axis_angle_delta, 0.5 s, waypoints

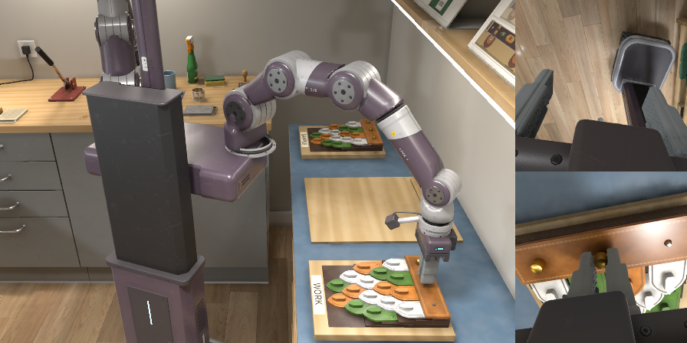R -69 -663 77, 0 1 -100, -93 -36 -1, 14. L 364 377 263, 0 0 -100, 0 -100 0, 94. Base. Camera -1066 -698 849, 81 35 -47, 39 -92 -3

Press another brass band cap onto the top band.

right position: 0.0 0.0 -0.7; rotation: -0.81 0.58 0.02 0.1; gripper: 0.0
left position: 0.0 0.0 0.0; rotation: -1.00 0.08 0.04 0.1
base: 0.0 0.0 0.0
